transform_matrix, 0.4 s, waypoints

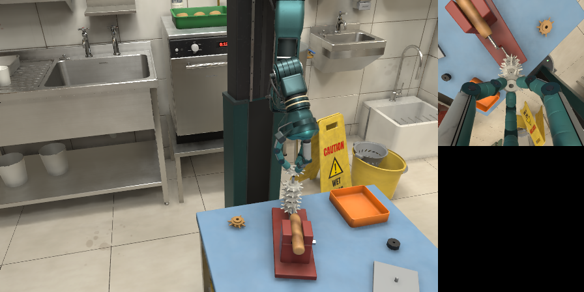R 381 -145 1055, 0 0 -100, -100 3 0, 20, tips 0 -17 153, 17 10 153, -16 9 153. Base. Camera 1061 -639 1591, -80 33 -50, 39 92 -2
matrix: -0.032 -0.999 0.004 0.381 -0.999 0.032 -0.002 -0.145 0.002 -0.004 -1.000 1.055; gripper: 0.020; thumb: 0.000 -0.017 0.153; index: 0.017 0.010 0.153; middle: -0.016 0.009 0.153
base: 0.000 0.000 0.000

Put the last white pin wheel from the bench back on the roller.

matrix: -0.032 -0.999 0.004 0.381 -0.999 0.032 -0.003 -0.144 0.003 -0.004 -1.000 1.041; gripper: 0.005; thumb: 0.000 -0.009 0.149; index: 0.006 0.003 0.148; middle: -0.005 0.003 0.147
